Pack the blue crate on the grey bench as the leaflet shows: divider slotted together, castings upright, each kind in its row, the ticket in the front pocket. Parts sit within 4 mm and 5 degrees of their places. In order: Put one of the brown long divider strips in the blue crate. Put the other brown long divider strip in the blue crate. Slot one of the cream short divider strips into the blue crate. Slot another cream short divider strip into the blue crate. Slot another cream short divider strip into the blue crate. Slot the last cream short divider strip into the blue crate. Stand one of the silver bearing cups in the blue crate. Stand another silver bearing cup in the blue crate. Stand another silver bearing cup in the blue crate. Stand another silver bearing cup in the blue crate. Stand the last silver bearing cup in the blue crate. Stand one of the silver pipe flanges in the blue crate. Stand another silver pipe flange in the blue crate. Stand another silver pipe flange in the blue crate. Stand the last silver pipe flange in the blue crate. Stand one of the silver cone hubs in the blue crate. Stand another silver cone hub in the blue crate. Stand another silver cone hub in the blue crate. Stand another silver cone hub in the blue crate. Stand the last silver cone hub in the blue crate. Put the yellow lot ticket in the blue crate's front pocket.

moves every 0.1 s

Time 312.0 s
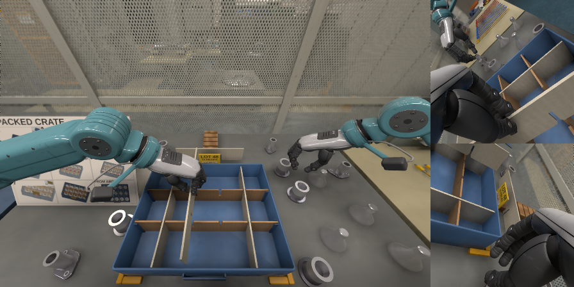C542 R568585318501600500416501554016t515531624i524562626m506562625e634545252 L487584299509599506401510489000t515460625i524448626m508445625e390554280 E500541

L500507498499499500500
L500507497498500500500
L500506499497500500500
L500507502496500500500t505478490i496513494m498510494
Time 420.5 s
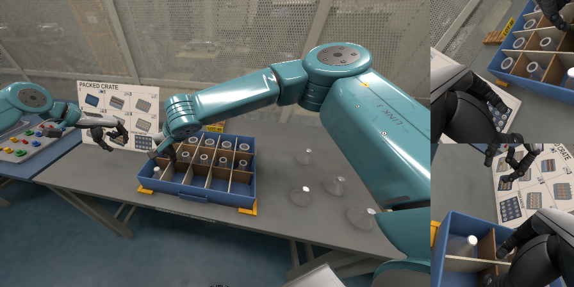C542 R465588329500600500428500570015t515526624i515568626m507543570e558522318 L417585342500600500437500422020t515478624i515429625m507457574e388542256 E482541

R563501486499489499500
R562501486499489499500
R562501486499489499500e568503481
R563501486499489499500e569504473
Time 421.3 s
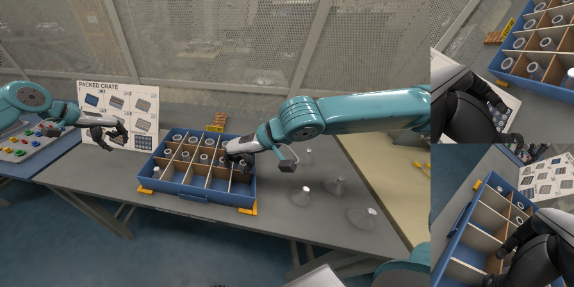C542 R519587317499600500410499543014t515526624i515567626m507543574e616531295 L417584342500600500437500422020t515478624i515429625m507457574e387542255 E482541

R562501486499489499500
R562500486499489499500
R563500486499489499500
R563501486499489499500
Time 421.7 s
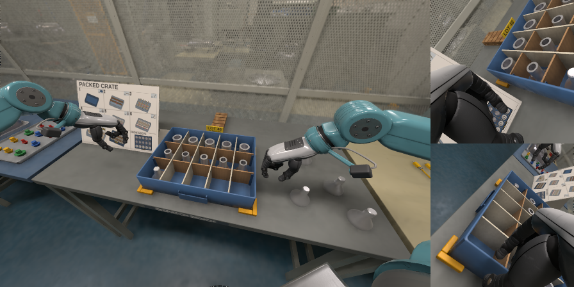C542 R545587311500600500404500528014t515526624i515567626m507543574e632546268 L417584342500600500437500422020t515478624i515429625m507457574e387542255 E482541

R563501486499489499500e509533444
R563501486499489499500e502530453
R562501486499489499500e498522463
R563501487499489499500e497516470
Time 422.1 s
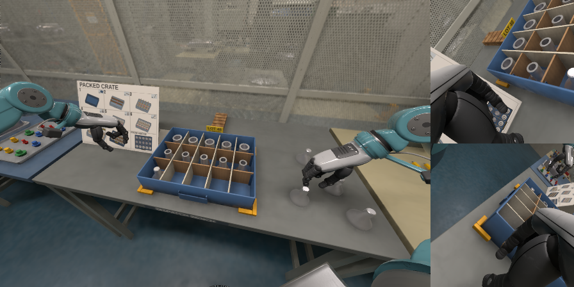C542 R575588304499600500401499510014t515526624i515567626m507543574e634559247 L417585342500600500437500422020t515478624i515429625m507457574e387543256 E482541

R563500487499489499500e497510477
R563500486499489499500
R563501486499489499500e502487484
R561503487499490499500e505473487
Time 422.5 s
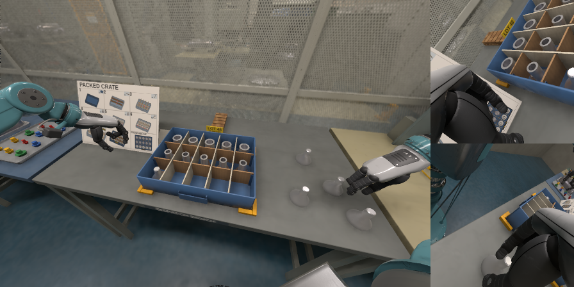C542 R599588299499600500400499496014t515526624i515567626m507543574e633561237 L417585342500600500437500422020t515478624i515429625m507457574e387543256 E482541

R548510489499492498500e504474489
R532519493500494498500e503480493
R517525497e501488495
R506525498
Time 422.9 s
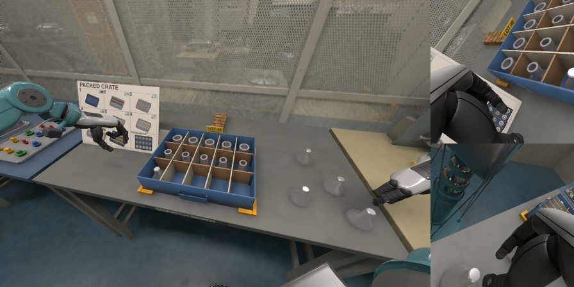C542 R617595295500600500401500485014t515526624i515567626m507543574e634552234 L417585342500600500437500422020t515478624i515429625m507457574e387543256 E482541

R501515500
hold
hold
R500500500
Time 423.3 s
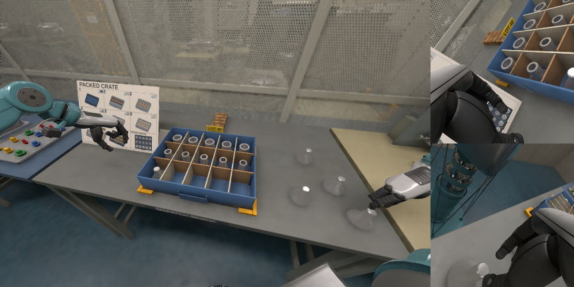C542 R617599295500600500401500485014t515526624i515567626m507543574e634552233 L417584342500600500437500422020t515478624i515429625m507457574e387542256 E482541

hold
hold
R500511499t500497500i500503499
R499521498
R499522498i500503500
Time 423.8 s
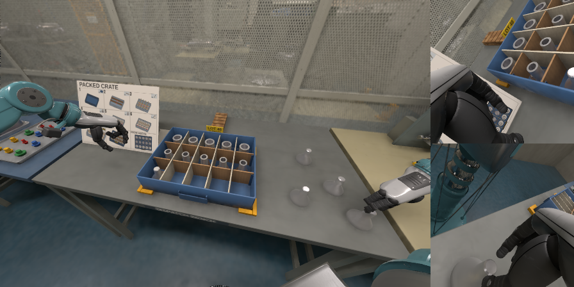C542 R617604294500600500401500485018t515524624i515570625m507543574e634553233 L417584342500600500437500422020t515478624i515429625m507457574e387542256 E482541

R500517499
R500510500
hold
R500500500
hold
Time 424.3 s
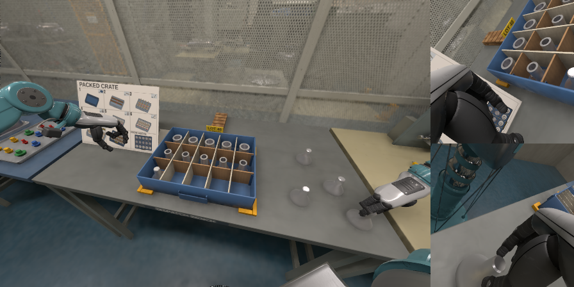C542 R617608294500600500401500485019t515523624i515571626m507543574e634553233 L417584342500600500437500422020t515478624i515429625m507457574e387542256 E482541

Rt500504500i500496500
Rt500506500i500494500
Ri500494500
Rt500505500i500494500
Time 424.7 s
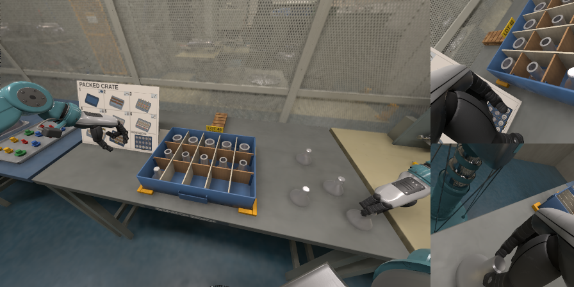C542 R617608294500600500401500485011t515528624i515565626m507543574e634553233 L417584342500600500437500422020t515478624i515429625m507457574e387542256 E482541

Rt500504500i500494500
Rt500501500i500499500
Rt501504499i501494498
Rt501509497i502489496m500500497
R500498500t501513496i502485495
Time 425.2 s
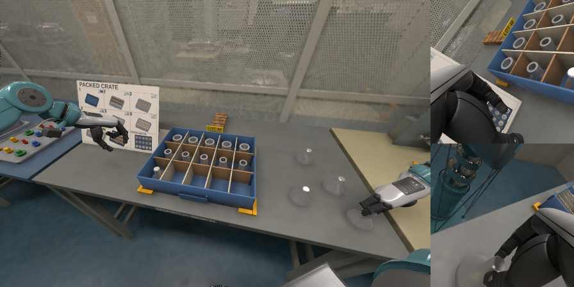C542 R617608294500600500401500485009t515530624i515563626m507543573e634553233 L417584342500600500437500422020t515478624i515429625m507457574e387542256 E482541

R500485500i502487496m500500497
R500470500t501513496i502487496m500500497e501499499
R499457500m500500497
R498450500m500500497e501489503
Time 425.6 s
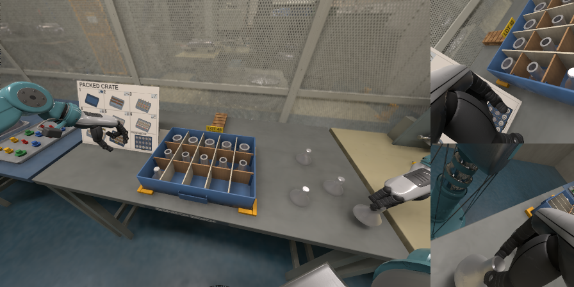C542 R617597294500600500401500485008t515530624i515562625m507544569e634552233 L417584342500600500437500422020t515478624i515429625m507457574e387543256 E482541

R489454502e503482507
R477464506500498501500m500500497
R463479510500496501500
R451492513499494500500m500500497
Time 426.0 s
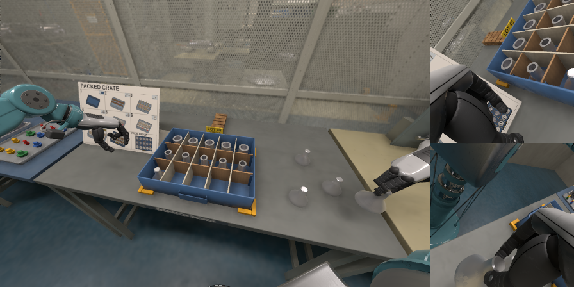C542 R607583297500600500402500482008t515530624i515562625m507544566e635548237 L417586343500600500437500422020t515478624i515429625m507457574e388543256 E482541

R444497514499494500500
R442499514500494501500e501498532
R442500514501494501500m500501498e498498540
R442500515500494501500
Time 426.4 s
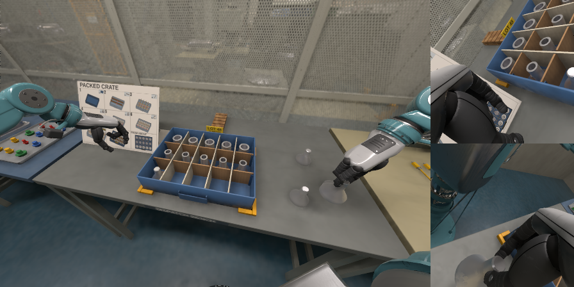C542 R583581303501600500404501473008t515530624i515562625m507544564e636545251 L417585342500600500437500422020t515478624i515429625m507457574e387543256 E482541

R442499515500494501500
R442499514500494501500
R441499514501494501500
R441500515501494501500
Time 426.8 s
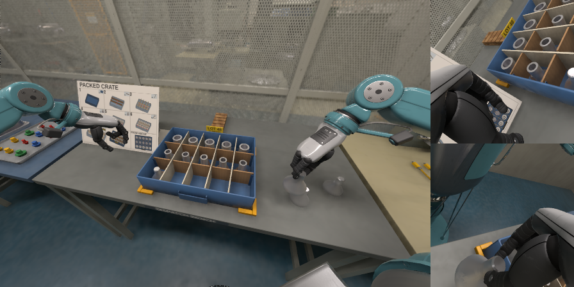C542 R558581309501600499407500464008t515530624i515562625m507545562e630541274 L417585342500600500437500422020t515478624i515429625m507457574e387543256 E482541

R442500515501494501500
R443500515500494501500
R448499514501494501500e465494545
R455500512501495501500e467493536
